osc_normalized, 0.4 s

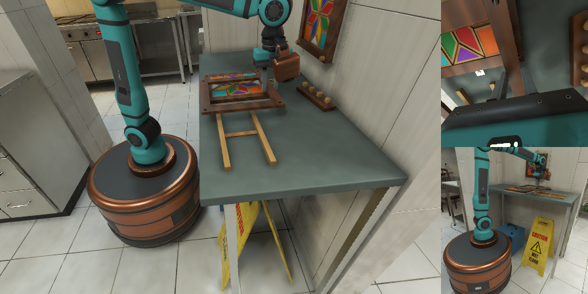R 612 -241 921, 0 0 -100, 100 -1 0, 29. Camera 396 -921 1232, 4 78 -63, 99 -10 -6

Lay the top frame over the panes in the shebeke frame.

[0.058, 0.533, -0.006, 0.000, 0.000, 0.000, 0.97]
